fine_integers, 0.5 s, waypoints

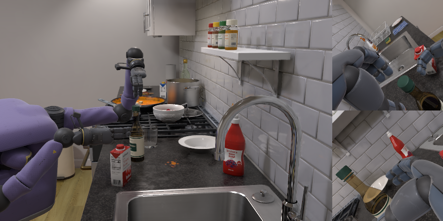R 469 304 148, -23 97 -12, 97 23 -1, 83, tips 17 -11 104, 26 92 107, 7 92 107. L 460 428 273, 19 -15 -97, -79 57 -24, 48, tips 17 -8 106, 26 -72 107, 7 -72 107. Camera 1397 -519 494, -62 75 -22, 77 64 -1
46924,30412,14789,-11155,-14007,-9757,8260,1668,-1084,10422,2632,9176,10656,718,9176,10656,45998,42780,27311,-13702,26868,-3348,4803,1656,-819,10557,2632,-7181,10665,718,-7181,10665

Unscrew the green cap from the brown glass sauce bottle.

49129,35811,10699,-11314,-14266,-9651,8260,1666,-1081,10422,2632,9174,10657,718,9174,10657,47954,41160,27518,-6297,30386,-1251,4785,1630,-854,10572,2632,-7202,10667,718,-7203,10667
